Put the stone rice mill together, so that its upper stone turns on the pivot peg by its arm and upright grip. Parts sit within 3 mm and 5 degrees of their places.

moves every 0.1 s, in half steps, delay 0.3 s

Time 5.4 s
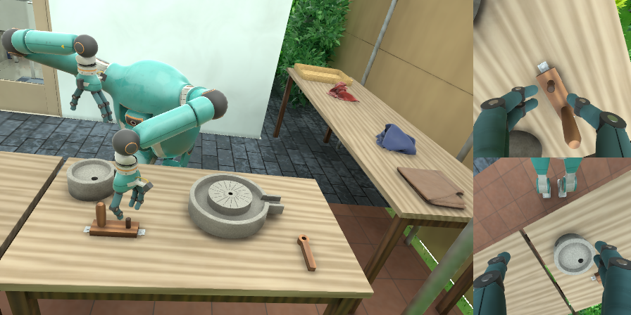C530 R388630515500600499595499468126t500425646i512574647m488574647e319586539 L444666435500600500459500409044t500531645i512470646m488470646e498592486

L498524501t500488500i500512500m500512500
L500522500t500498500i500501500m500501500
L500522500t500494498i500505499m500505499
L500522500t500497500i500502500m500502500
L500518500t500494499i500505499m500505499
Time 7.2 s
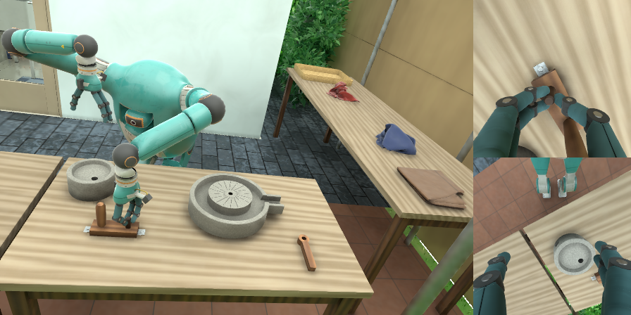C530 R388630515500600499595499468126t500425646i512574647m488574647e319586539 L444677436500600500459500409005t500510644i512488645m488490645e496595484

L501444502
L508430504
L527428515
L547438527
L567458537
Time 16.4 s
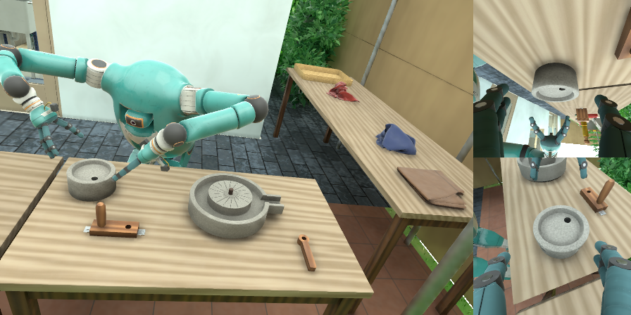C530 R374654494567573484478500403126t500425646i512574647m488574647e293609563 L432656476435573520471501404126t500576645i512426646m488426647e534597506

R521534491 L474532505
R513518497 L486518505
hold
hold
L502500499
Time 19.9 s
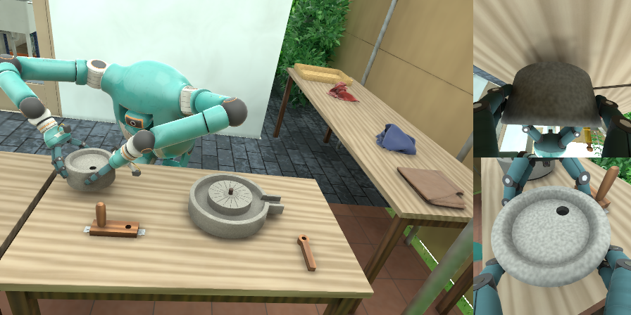C530 R387666486566573481472501404126t500426644i512576644m488568646e299614551 L410665480434573520472502404126t500574644i512434646m488425644e515596492

R528436496 L478438507
R527444499 L476446508
R527450499 L476450508
R526456498 L476456508
R526460498 L476460508
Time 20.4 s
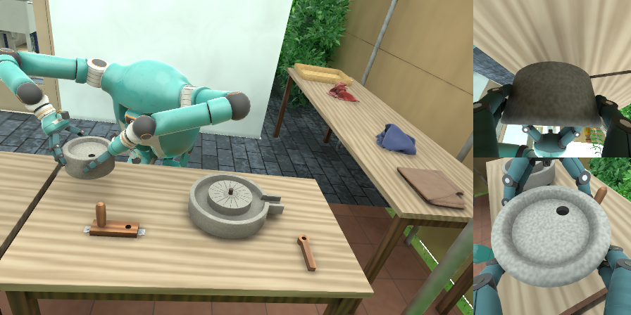C530 R387654485566572481472501404126t500426644i512576644m488568646e299609552 L410653480434573520472501404126t500574644i512434646m488425644e517592494

R527466499
R527470499 L477472510
hold
hold
hold
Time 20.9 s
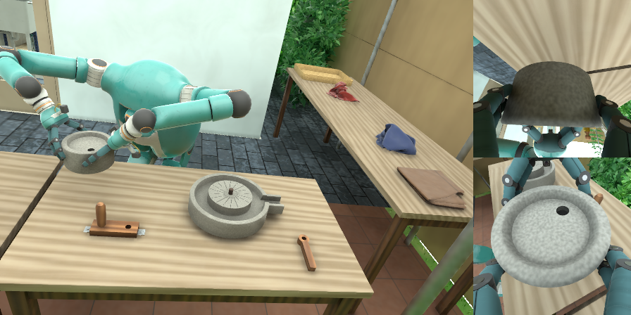C530 R386649485566572481472501404126t500426644i512576644m488568646e299607553 L410648480434573520472501404126t500574644i512434646m488425644e517591495

B500501501
B500504503
L479476509 B499508506
B499512510
B499516513
B499520516
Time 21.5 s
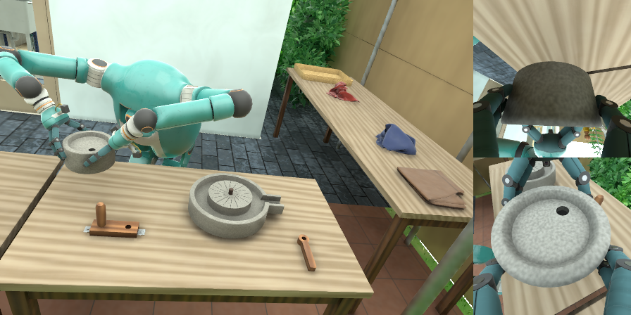C530 R388649485567572482472501404126t500425644i512576644m488568646e300607552 L411648480434573520473501404126t500574644i512434646m488425644e518591495

B498523518
B498526521
B498529524
B498531526
B498533527
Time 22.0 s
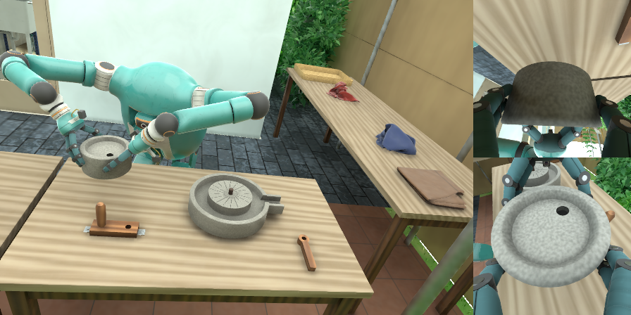C530 R405649480568572486478501402126t500426644i512576644m488568646e311607543 L428648477433573516478502402126t500574644i512434646m488425644e533591498

B497535528
B497536529
B497537530
B497538531
B497537530
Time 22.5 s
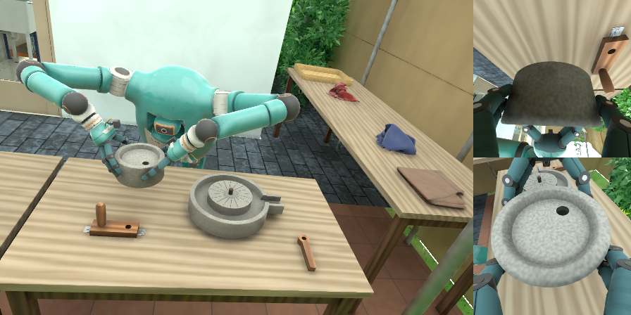C530 R435649474569572493488501401126t500426644i512576644m488568646e335607527 L459648473432573509489502401126t500574644i512434646m488425644e560591505

B498537529
B498536529
B497534528
B497532526
B498530524
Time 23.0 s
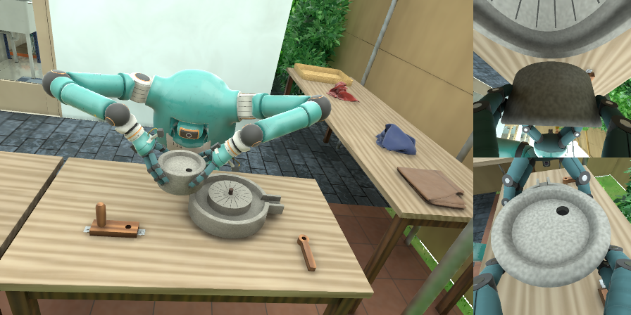C530 R470649472569572501500501400126t500426644i512576644m488568646e364607513 L494648473431572501500501400126t500574644i512434646m488425644e590591516

B498528523
B498525520
B499521517
B499518514
B499514512
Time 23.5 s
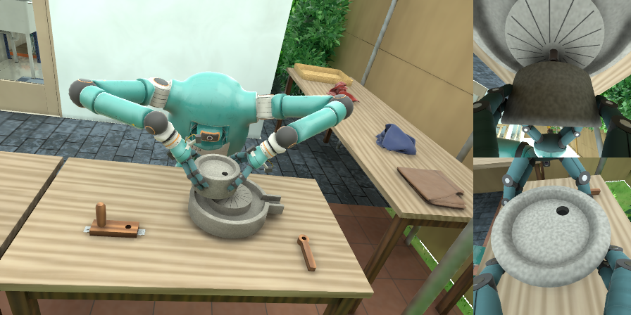C530 R499649472569572507509501400126t500426644i512576644m488568646e390607503 L522648476431572494510502401126t500574644i512434646m488425644e615591529

B500510509
B500506505
hold
hold
hold
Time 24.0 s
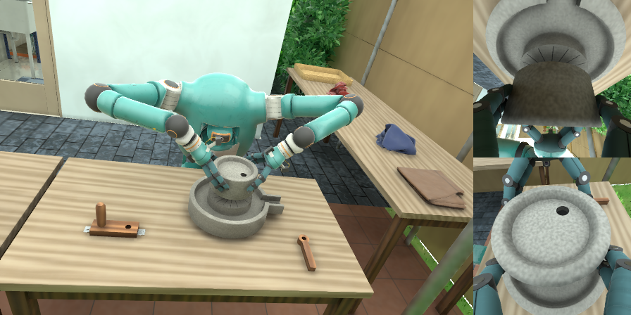C530 R513649474568572510514501401126t500426644i512576644m488568646e404607498 L536648479432572491514501401126t500574644i512434646m488425644e627591536

hold
hold
R526476510 L476478498
R524480512 L474480500
R524480512 L474480500
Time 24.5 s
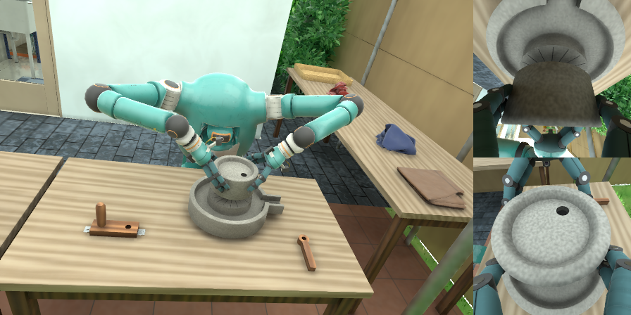C530 R513649474568572510514501401126t500426644i512576644m488568646e405607498 L536648479432573491514502401126t500574644i512434646m488425644e627591537

R526480510 L474480500
R526478510 L476480498
hold
hold
hold
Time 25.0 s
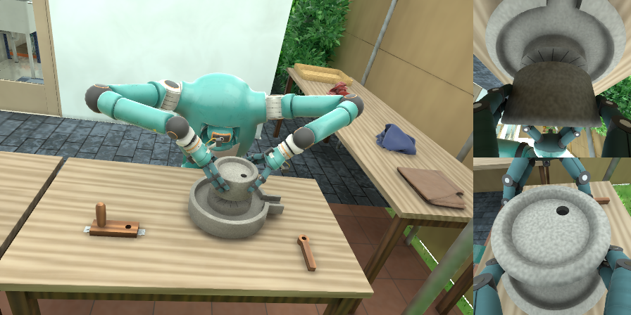C530 R513650474568572511514501401126t500426644i512576644m488568646e405608498 L536649479432573491515502401126t500574644i512434646m488425644e627591536

R526482510498498494500 L476484498495500506500
R525490509496498495500 L476492498
R526496510 L476498498495500506500
R526496510496498495500 L476498498
R526500510 L476500498495500506500
R526500510 L476502498
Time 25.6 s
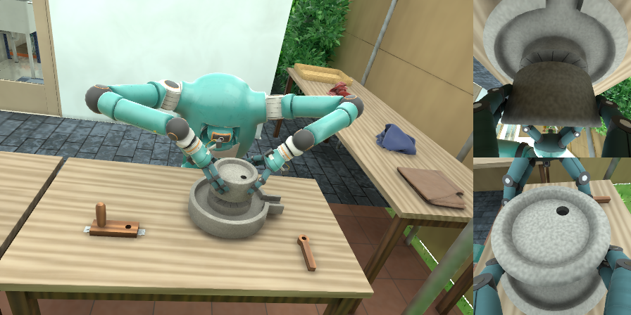C530 R513652474568573510514501401126t500426644i512576644m488568646e405608498 L536651479431572491515501401126t500574644i512434646m488425644e628592536

R526502510 L476504498
R526502510 L476500498
R527500512 L477500500
L477500500
hold
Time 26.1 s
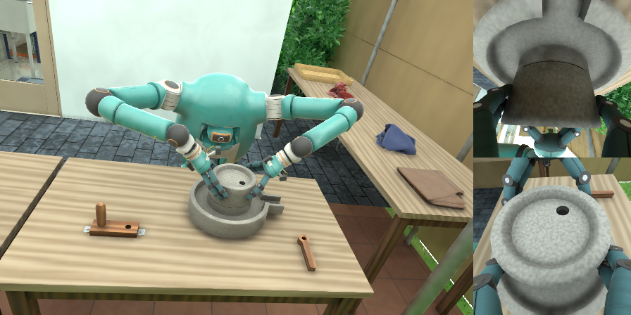C530 R513657473567573510514500401126t500425644i512576644m488568646e405611498 L536657478430571490515500401126t500574644i512434646m488425644e628595535

hold
R520498510t500519505i500483505m500486503 L483500501t500481505i500514503m500517505
R512498509t500499500i500499500m500499500 L490500503t500499500i500500501m500500501
R502498506t500498500i500501500m500501500 L499500506t500502500i500498500m500498500
R492496503t500497500i500502501m500502501 L511498507t500502500i500497500m500497500
R480494500t500497500i500502501m500503501 L522494508t500502501i500497500m500496500
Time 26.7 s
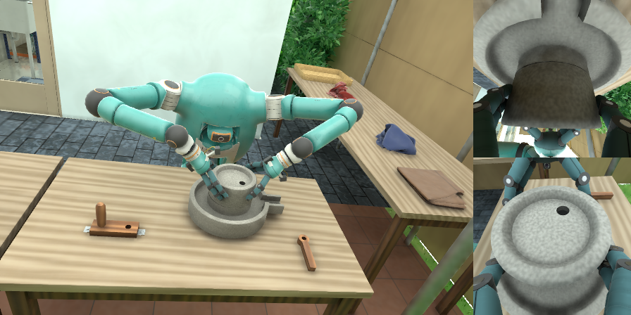C530 R513658473568572510514500401126t500425644i512577643m488569646e405611498 L536657478429570490515500401126t500575644i512434646m488425644e629595535

R469490496t500497500i500499502m500504501 L529490508t500502500i500493500m500498500
R467486493t500500501i500496502 L531486507t500500501m500502502
R468482492t500503502i500495503m500501501e481486515 L531482507t500498502i500497501m500505503
R471480492i500496502 L529480505t500497502i500501501
R478478494t500503501i500497501m500499500 L526478505m500504502
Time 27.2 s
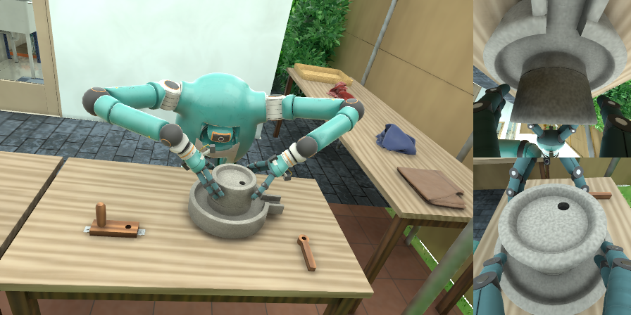C530 R508656473569572510515499401126t500421643i512580644m488575646e402612500 L541656480429570489515499401126t500579643i512426646m488420644e631596539

R488486497m500499500
L503496500t500499500
hold
L500498500
hold
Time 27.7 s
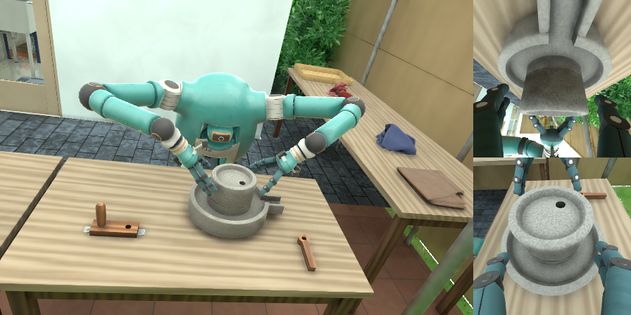C530 R502652472569572510515499401126t500425645i512574646m488574647e398609503 L547652481429570489515499401126t500576645i512426647m488425647e634596545

hold
R482492496500502503500t500509500i500491500m500491500 L515492503500494497500t500491500i500509500m500509500
R461482492499502506500t500513500i500487500m500488500 L533484507501488494500t500488500i500512500m500512500
R449476489499500508500t500512500i500488500m500489500 L546478507501480489500t500489500i500511500m500511500
R445478485499500511500t500509500i500488500m500489500 L551480501505470484500t500492499i500511499m500510499
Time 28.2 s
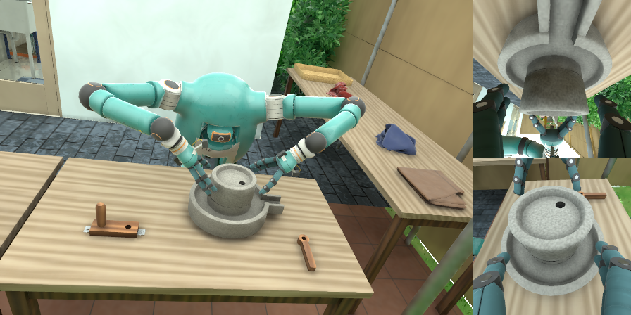C530 R502652472569572510515499401126t500425645i512574646m488574647e398609503 L547652481429570489515499401126t500575645i512427647m488426647e634596545

R441480480498500514500t500506500i500488500m500489500 L555484485508460481500t500493500i500511500m500511500
R438482475498500517500t500505500i500488500m500489500 L553490471510452477500t500494500i500511500m500511500
R435486469496502521500t500506500i500488500m500489500 L547498456515448473500t500494500i500512500m500511500e484472482
R430488463496502524500t500507500i500488500m500489500e502478506 L541506445518446474500t500493500i500512500m500511500e471464459
R431490460497502525500t500508500i500488500m500489500 L538508438520444477500t500492500i500512500m500511500
